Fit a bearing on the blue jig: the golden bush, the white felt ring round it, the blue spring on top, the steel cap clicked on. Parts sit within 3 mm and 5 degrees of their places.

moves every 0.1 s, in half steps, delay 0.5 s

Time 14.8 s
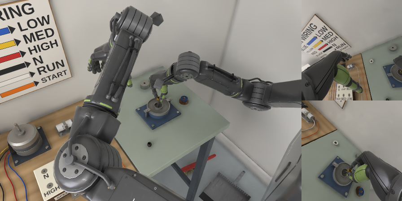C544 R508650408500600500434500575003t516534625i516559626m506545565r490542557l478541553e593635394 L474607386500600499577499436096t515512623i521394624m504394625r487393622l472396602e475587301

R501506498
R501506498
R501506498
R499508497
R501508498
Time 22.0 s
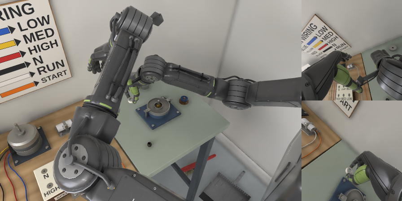C544 R487653411499600501433499574011t515528624i515564626m507544565r490540558l479540553e578631391 L474607386500600499577499436096t515512623i521394624m504394625r487393622l472396602e475587301

R520508494r500501499
R505506496
R501502498
hold
hold
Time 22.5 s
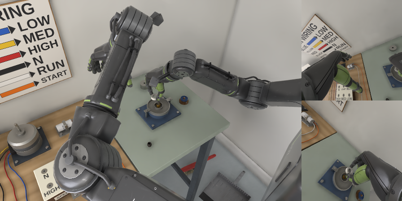C544 R506647409499600500434499575011t515528624i515564626m507545563r490541557l478541551e591634394 L475607386500600499577499436096t515512623i521394624m504394625r487393622l472396602e475587301

hold
R499502497
R499506497
R501512496
R499518497
R501520498
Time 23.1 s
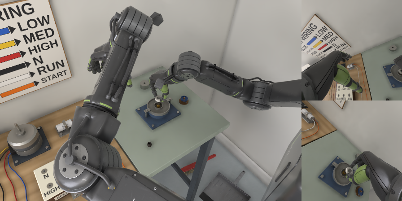C544 R508649408500600500434500575011t515528624i515564626m507545562r490542556l478542551e593635394 L474607386500600499577499436096t515512623i521394624m504394625r487393622l472396602e475587301

R501520498
R499516497
R499510497
R502506497
R501504498
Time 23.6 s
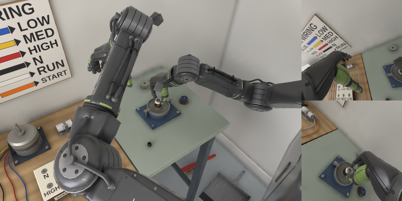C544 R508653408500600500434500575011t515528624i515564626m507545562r490542556l478542551e595637393 L474607386500600499577499436096t515512623i521394624m504394625r487393622l472396602e475587301

hold
hold
hold
Rt501505499i501496499
R501496498t500500499i500500501
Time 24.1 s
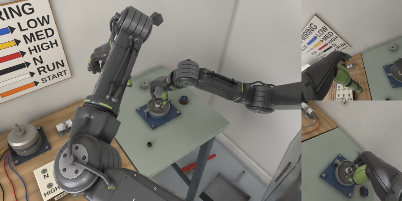C544 R508657408500600500434500575011t515528624i515564626m507545562r490542556l478542551e596638392 L474607386500600499577499436096t515512623i521394624m504394625r487393622l472396602e475587301

Rt500498500i500502500
R501490498500502500500t500496500i500504500
R502468497502504501500t500492500i500508499m500500502r500499502l500499501
R509448501502508501500m500499507r500497503l500499504
R540464519502510501500t500497500i500504500m500498508r500499506l500499503
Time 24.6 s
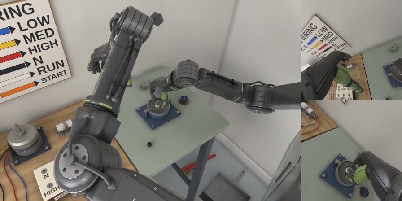C544 R508657408500600500434500575012t515528624i515564626m507545562r490542556l478542551e596638392 L474607386500600499577499436096t515512623i521394624m504394625r487393622l472396602e475587301

R573494538502512501500i500501500m499499507r500499504l501499505
R591518548502510501500m499500505r500500503l500500503
R592528549502508501500r500500502l500500503
R580532543m500500502r500500502l500500502e592494505
R560530532500502500500i500499500r500500502e574490503
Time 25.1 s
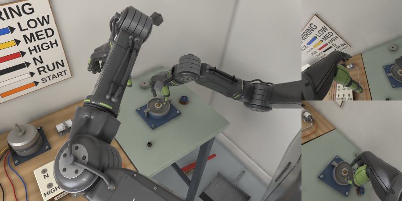C544 R512650410499600501438498578023t515520624i515573626m507543568r490540560l478540554e596636394 L474607386500600499577499436096t515512623i521394624m504394625r487393622l472396602e475587301

R537524520m500500501r500500502
R519518508r500500502l501500501
hold
R501500498l501499501
hold
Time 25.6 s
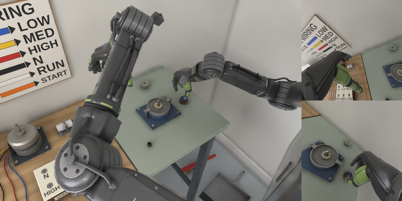C544 R533657422498600502443497582023t515521624i515574626m506543573r490540564l478540558e620636396 L475607387500600499577499436096t515512623i521394624m504394625r487393622l472396602e475587301

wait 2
R501508498
R500518500
R500522500
R500520500
R499516497
